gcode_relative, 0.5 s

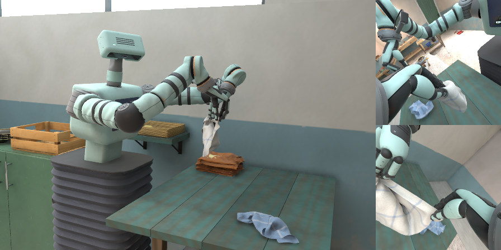R 541 -75 1151, -5 10 -99, 89 46 0, 0, tips 11 34 106, 19 43 106, 3 43 107. L 466 65 1130, -25 0 -97, 5 100 -1, 0, tips 11 -31 105, 18 -41 105, 3 -42 107. Base. Camera 926 -1256 1324, -39 91 -16, 92 40 3

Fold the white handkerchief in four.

T1 G91 G1 X-1.3 Y-0.9 Z9.8 A-4.8 B-2.4 C-0.4 S0.0
T2 G91 G1 X-1.2 Y0.5 Z-0.8
